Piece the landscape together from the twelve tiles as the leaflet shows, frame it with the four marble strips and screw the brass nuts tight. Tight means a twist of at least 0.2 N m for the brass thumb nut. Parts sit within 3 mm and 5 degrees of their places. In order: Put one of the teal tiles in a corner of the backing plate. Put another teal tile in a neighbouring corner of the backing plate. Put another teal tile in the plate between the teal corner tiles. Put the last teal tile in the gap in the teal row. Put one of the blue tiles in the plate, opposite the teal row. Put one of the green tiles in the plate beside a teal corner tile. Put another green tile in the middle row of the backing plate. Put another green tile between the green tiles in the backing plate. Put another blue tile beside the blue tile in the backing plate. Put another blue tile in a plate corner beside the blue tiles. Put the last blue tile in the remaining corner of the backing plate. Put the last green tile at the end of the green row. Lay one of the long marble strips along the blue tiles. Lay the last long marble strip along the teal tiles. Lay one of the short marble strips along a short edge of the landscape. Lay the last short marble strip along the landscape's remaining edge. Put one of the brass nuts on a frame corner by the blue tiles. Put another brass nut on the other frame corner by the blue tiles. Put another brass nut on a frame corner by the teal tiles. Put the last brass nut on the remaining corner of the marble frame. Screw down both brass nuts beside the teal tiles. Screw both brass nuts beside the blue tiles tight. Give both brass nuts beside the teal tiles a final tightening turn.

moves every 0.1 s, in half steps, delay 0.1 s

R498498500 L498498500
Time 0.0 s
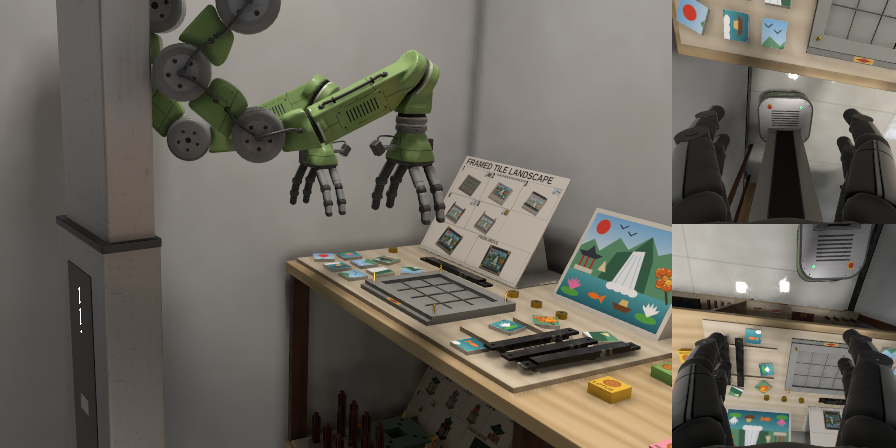C513 R538575616500600500441500581126t518426647i518574647m482574647r482426647e467540606 L492590694500600500559500419126t518574647i518426647m482426647r482574647e420553687

B504499497
B515497489
L500500500 B528495479
B538493470
B544492466
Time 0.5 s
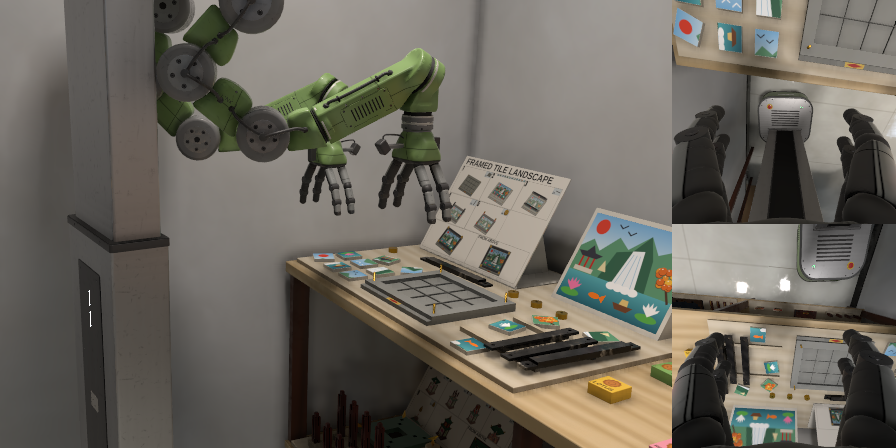C513 R543575614501600500445500583126t518426647i518574647m482574647r482426647e471540607 L500589694501600500555500417126t518574647i518426647m482426647r482574647e427553689

B544491467
B537493472
B526495480
B512498491
hold
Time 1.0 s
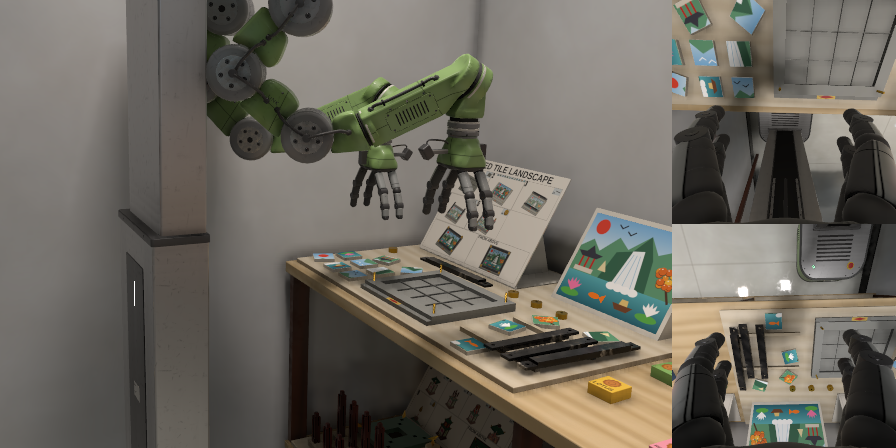C513 R562576610499600500453500588126t518426647i518574647m482574647r482426647e487540610 L527591694499600500547500412126t518574647i518426647m482426647r482574647e451553696

hold
hold
hold
hold
hold
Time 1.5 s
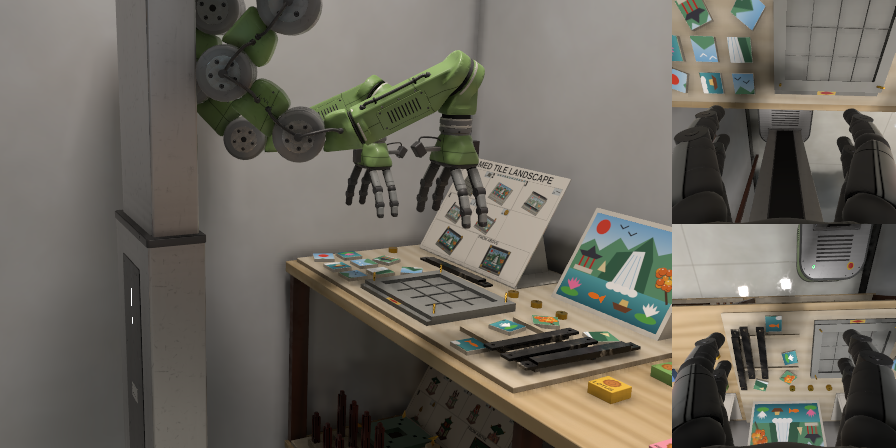C513 R558575610500600500453500588126t518426647i518574647m482574647r482426647e487540610 L524590693500600500547500412126t518574647i518426647m482426647r482574647e452553696

R500500500
hold
hold
L490508525t500498500i500502500m500502500r500498500
L490522553t500492500i500508500m500508500r500492500e489504509
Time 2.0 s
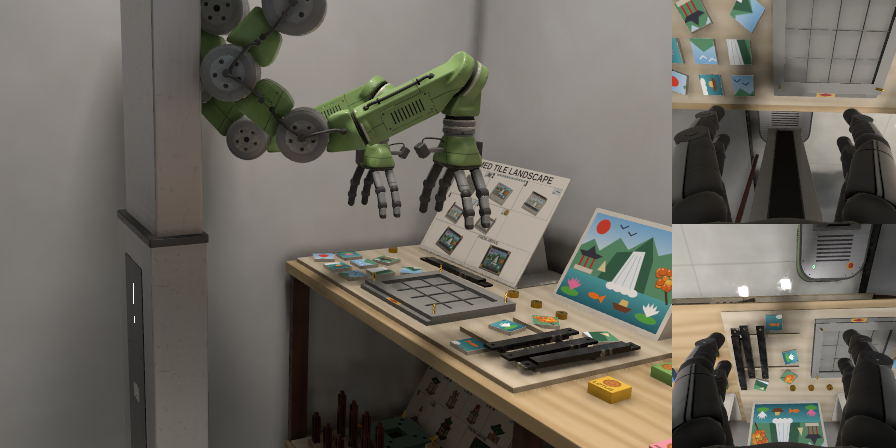C513 R559575610500600500453500588126t518426647i518574647m482574647r482426647e487540610 L525590694500600500547500412126t518574647i518426647m482426647r482574647e452553696

L488536579t500488500i500512500m500512500r500488500e481506513
L485542595t500489500i500511500m500511500r500489500
L482544603t500492500i500511500m500511500r500489500
L480544605t500494500i500511500m500511500r500489500
L478544605502502498500t500495500i500511500m500511500r500489500
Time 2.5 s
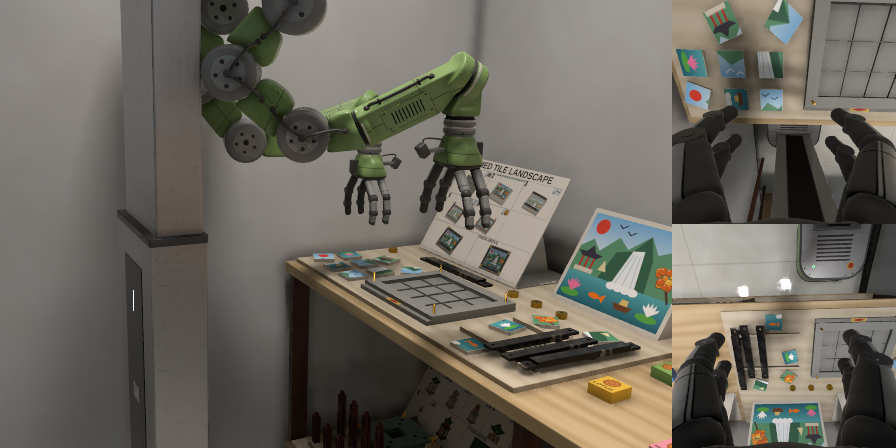C513 R560575610500600500453500588126t518426647i518574647m482574647r482426647e488540610 L522601717500600499547499412100t518559647i518442647m482442647r482558647e449555700

L480544605t500495500i500511500m500511500r500489500
L480544603t500493500i500511500m500511500r500489500
L482544603t500492500i500504500m500504500r500496500
L482544605t500491500i500504500m500504500r500495500
L480544603t500491500i500503500m500503500
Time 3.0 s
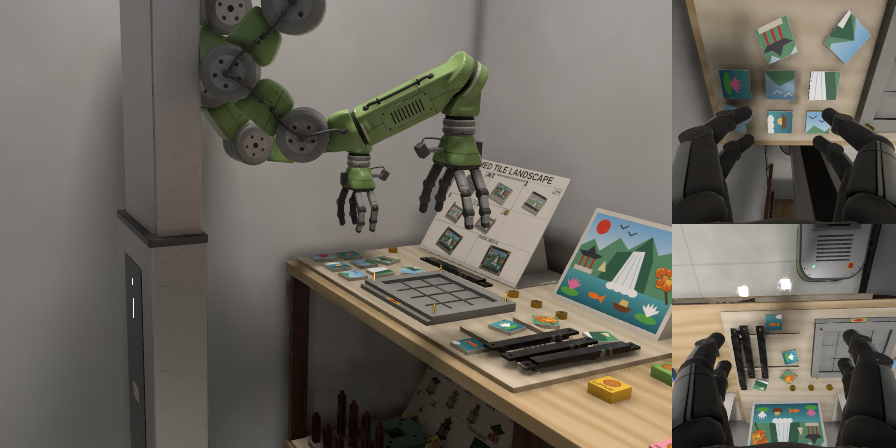C513 R559575610500600500453500588126t518426647i518574647m482574647r482426647e487540610 L516613745500600499546499411076t518548647i518456647m482456647r482544647e450557705

L481544597t500497500i500512499m500512499r500488499
L483542585t500502500i500501500m500501500r500499500
L489538559t500499500
L494532530i500496500m500496500
L497518510
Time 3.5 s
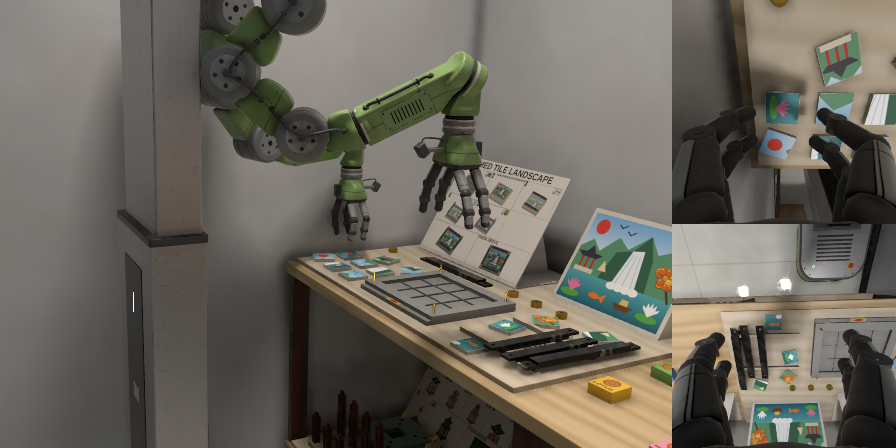C513 R559575610500600500453500588126t518426647i518574647m482574647r482426647e487540610 L513625766500600499546499411067t518543647i518460647m482460647r482540647e456557714

hold
hold
hold
hold
hold
L500516500500502500500
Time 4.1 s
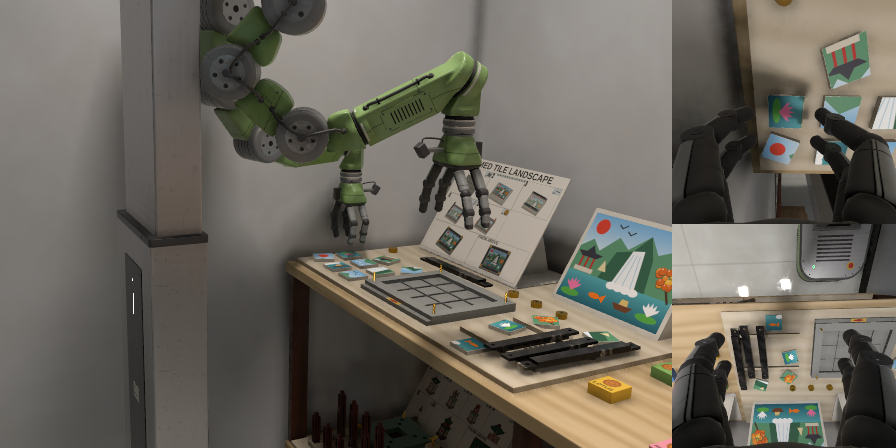C513 R559575610500600500453500588126t518426647i518574647m482574647r482426647e487540610 L513626767500600500546500411066t518542647i518459647m482459647r482541647e456557715

L500536500
L500548500
L502548500
L500540498
L498528498
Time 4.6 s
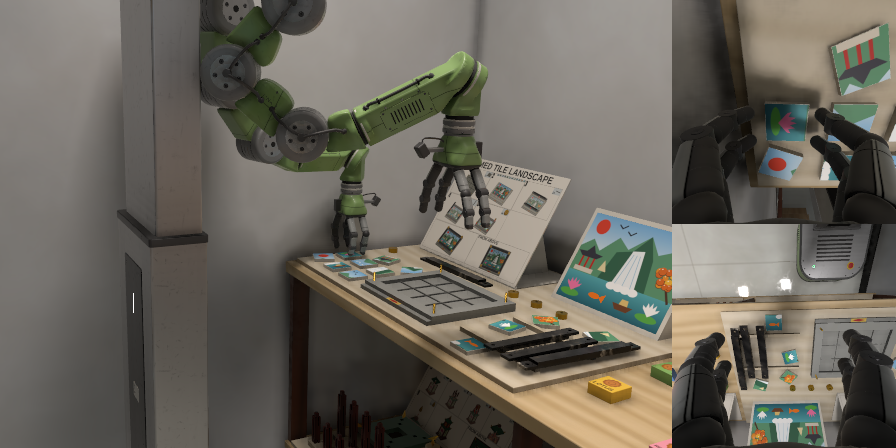C513 R559575610500600500453500588126t518426647i518574647m482574647r482426647e487540610 L513635767500600500545500411066t518542647i518459647m482459647r482541647e457558716

L498514498
hold
hold
hold
Rt500505500i500495500m500495500r500505500 Lt500494499i500506500m500506500r500494500
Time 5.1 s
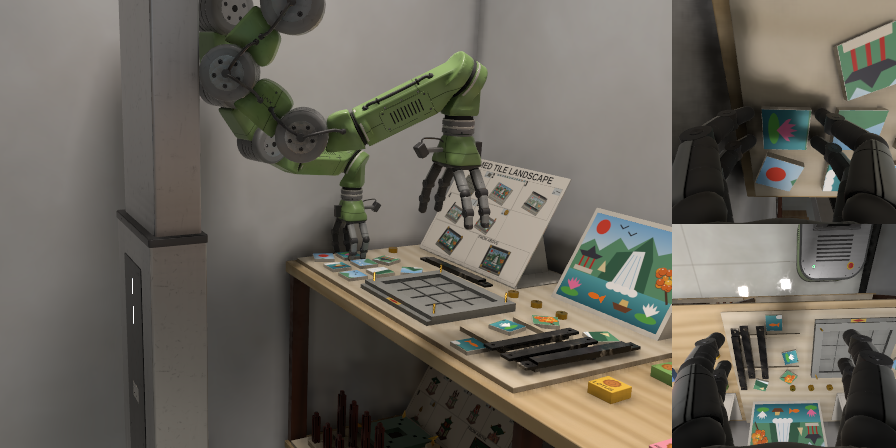C513 R559575610500600500453500588126t518426647i518574647m482574647r482426647e487540610 L513638767500600500545500411067t518542647i518459646m482459646r482541646e458558717

Rt500511500i500489500m500489500r500511500 Lt500489499i500511500m500511500r500489500
Rt500511500i500489500m500489500r500511500 Lt500488500i500512500m500512500r500488500
Rt500509499i500489499m500489499r500511499 Lt500495500i500511500m500511500r500488500
Rt500506500i500489500m500489500r500511500 Lt500499500i500503500m500503500r500495500
Rt500505500i500489500m500489500r500511500 Lt500495499i500509499m500506499r500492499
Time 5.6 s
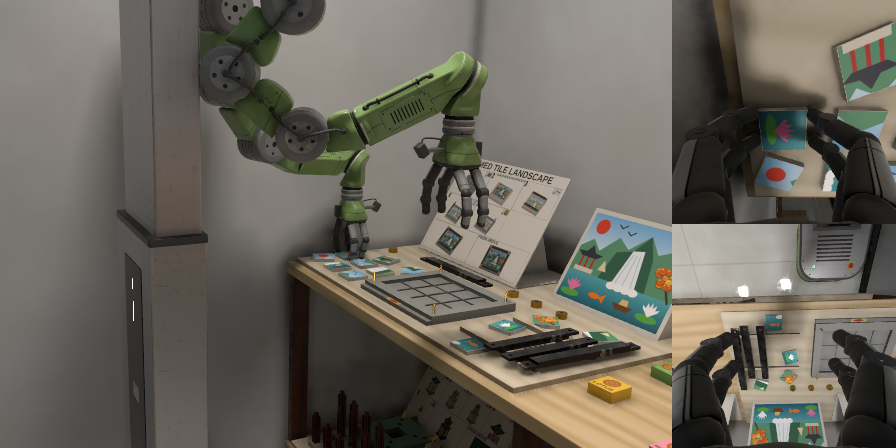C513 R559575610500600500453500588106t518439647i518561647m482561647r482439647e487540610 L514638767500600500546500411052t518532647i518464647m482465647r482537647e458558717

Rt500506500i500488500m500488500r500512500 L496510500500502500500t500491498i500514497m500510498r500487498
Rt500507500i500489500m500489500r500511500 Lt500492498
Rt500508500i500496500m500496500r500504500 L496508498t500489498i500516497m500512498r500487498
Rt500508500i500495500m500495500r500505500
Rt500509500i500496500m500496500r500504500
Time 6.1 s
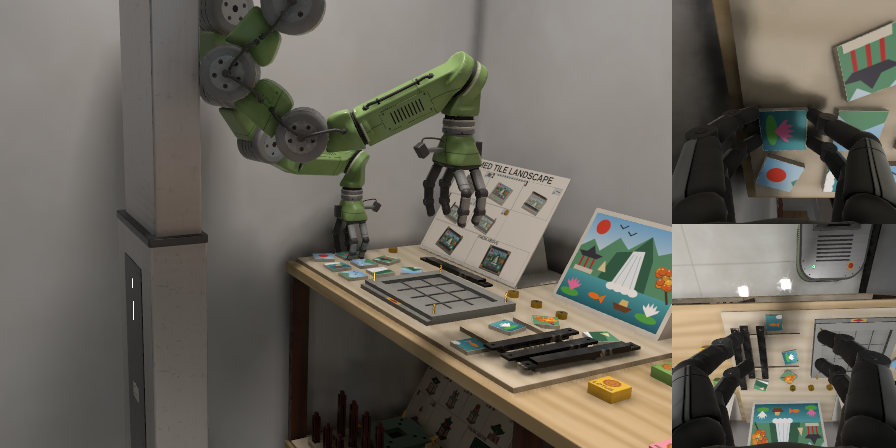C513 R559575610500600500453500588080t518449647i518545647m482545647r482455647e487540610 L514638767500600500545500411051t518532646i518465646m482467646r482534646e458558717

Rt500499500 Lt500490498
Rt500502500i500490499m500490499r500510499
Rt500502500i500499500m500499500r500501500
Rt500505500
hold
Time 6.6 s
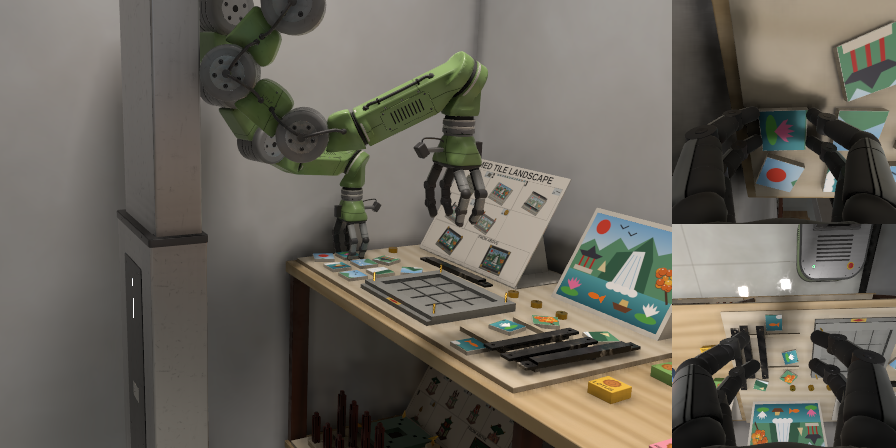C513 R559575610500600500453500588065t518456647i518537646m482537646r482463646e487540610 L514638767500600500545500411050t518531646i518465646m482467646r482534646e458558717

R506508506500498500500 L496496498
R519526515500496500500e518514501 L496478498
R534544525500494500500e524516502 L501448492500494500500
R544558529500492498500e530518504 L506422474500484500500e489502483
R550568534500492498500e538526507 L518426447500468500500e495502488
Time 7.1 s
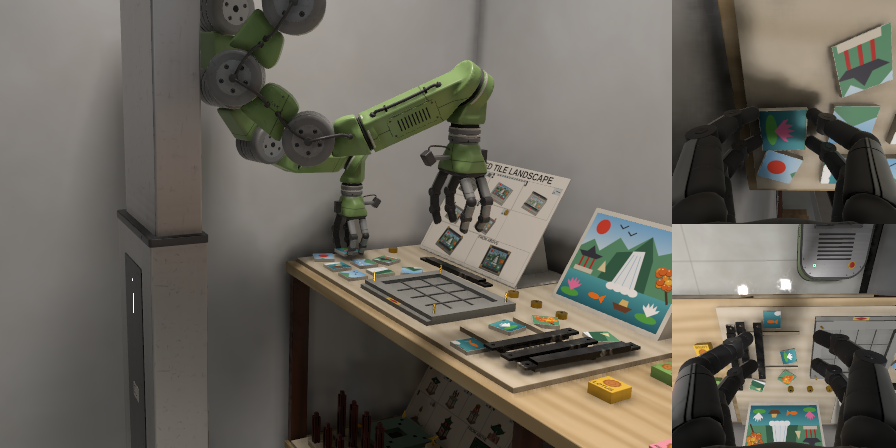C513 R564581613499600500451500587066t518459647i518540647m482540647r482460647e491542610 L513633767500600500546500411050t518531646i518465646m482467646r482534646e457558715

R555576538500490498500e524518504 L529452416500448500500e492508469
R559578543500488498500e549532512 L538478397500436500500e496502480
R561582545502488498500 L539494389498432500500
R563580545502490496500 L541498389498430500500
R561580545502490496500 L541500389498430500500
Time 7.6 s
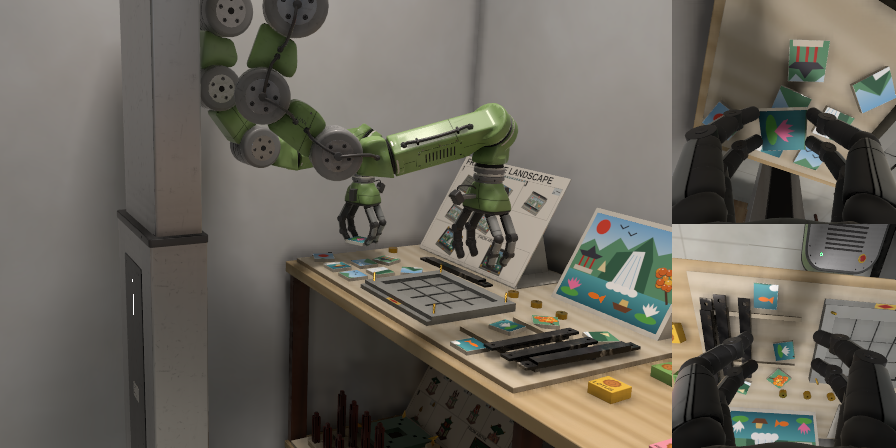C513 R579601624498600499443500582066t518459647i518540647m482540647r482460647e504549613 L522622745500600501581500442050t518531646i518465646m482467646r482534646e454559707

R557578540500490496500 L538500391498430500500
R551574538500490496500 L538498391498430500500
R538564529502492496500 L539498389498432498500
R523548518502494496500 L539498389498432498500
R510530507 L536504394498434498500
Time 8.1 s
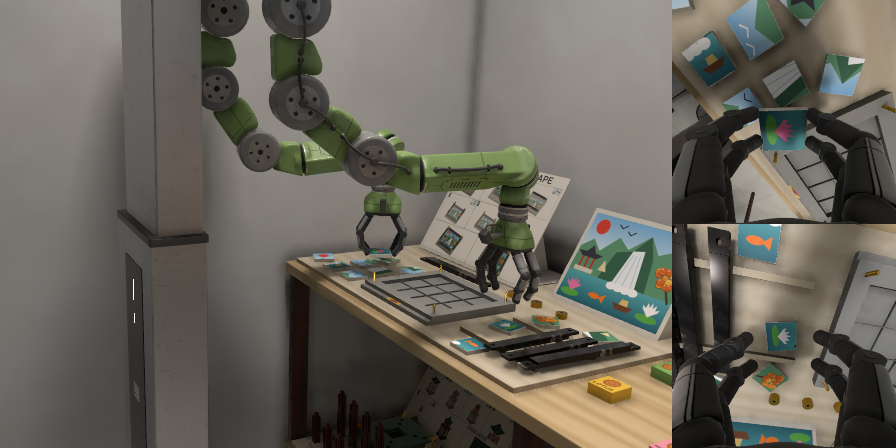C513 R593621634499600500436499577066t518459647i518540647m482540647r482460647e519551618 L533622716500600501600500502050t518531646i518465646m482467646r482534646e457560701

R500512502 L536514402498438500500
L526526428498454500500
L511534463498476498500
L501530490
R498498502
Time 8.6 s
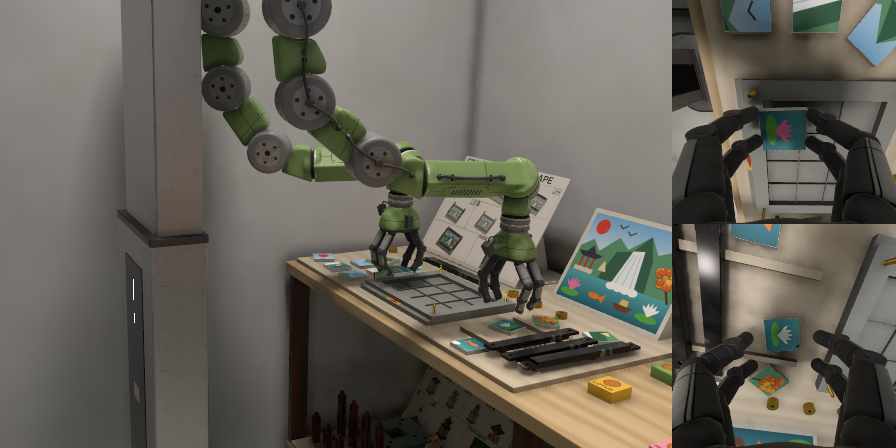C513 R595626635500600500435500576066t518459647i518540647m482540647r482460647e520552618 L541628695500600501589500547050t518531646i518465646m482467646r482534646e464560696

L498502502
hold
L498498500498500500500
L498498500
hold
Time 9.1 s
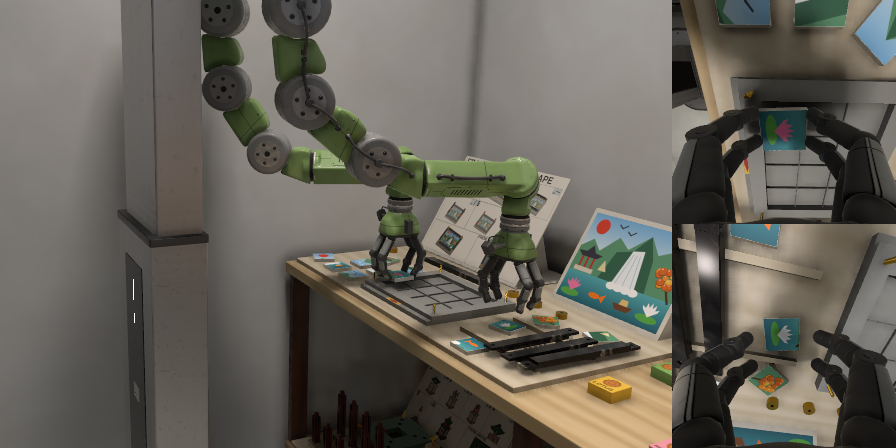C513 R595626635500600500435500576066t518459647i518540647m482540647r482460647e520552618 L541630695500600500588500547050t518531646i518465646m482467646r482534646e464560696

hold
hold
R496496502 L496498502
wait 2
L498498502t500489497
hold
R498502500 L498500500
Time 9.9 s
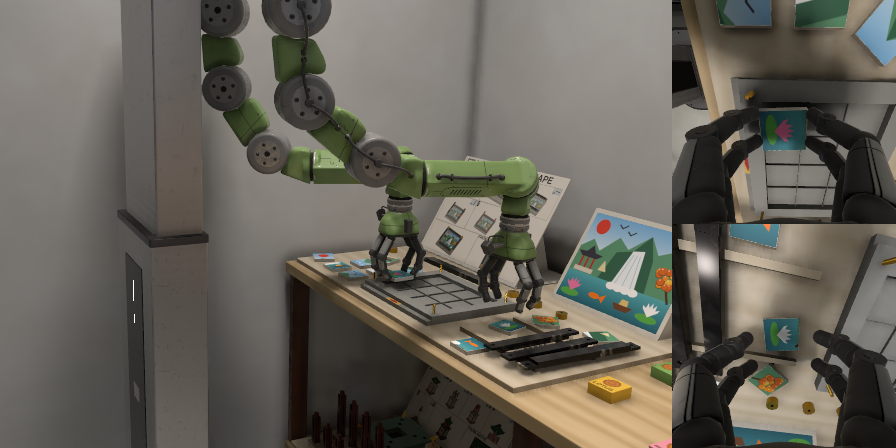C513 R594625635500600500435500576066t518459647i518540647m482540647r482460647e519552618 L541630695500600500588500547050t518531646i518465646m482467646r482534646e463560696

R498516500 L494512500502504500500
R500534498 L490522499502508500500
R500546496 L492518499500508500500
R500546498 L496506500
R500538498
